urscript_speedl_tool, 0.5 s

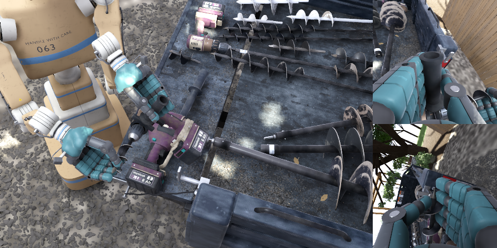R -211 1221 562, 85 29 -45, -41 89 -18, 6, tips 0 -20 180, 43 13 184, 14 13 184, -14 13 184, -43 13 184. L -81 1167 746, 61 46 -65, -54 -36 -76, 22, tips 0 21 194, 43 -27 197, 14 -27 197, -14 -27 197, -43 -27 197. Camera 1581, 2 86 51, 100 -2 0

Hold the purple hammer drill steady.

speedl(in_tool([0.000, 0.000, -0.001, 0.00, 0.00, 0.00]), a=5) # right
rq_move(234) # right
set_thumb([0.000, -0.042, 0.013]) # right
set_index([0.000, 0.024, 0.005]) # right
set_middle([0.000, 0.024, 0.005]) # right
set_ring([0.000, 0.024, 0.005]) # right
set_little([0.000, 0.024, 0.005]) # right
speedl(in_tool([0.000, 0.000, 0.001, 0.00, 0.01, 0.00]), a=5) # left
rq_move(243) # left
set_thumb([0.000, 0.000, 0.000]) # left
set_index([0.000, 0.000, 0.000]) # left
set_middle([0.000, 0.000, 0.000]) # left
set_ring([0.000, 0.000, 0.000]) # left
set_little([0.000, 0.000, 0.000]) # left
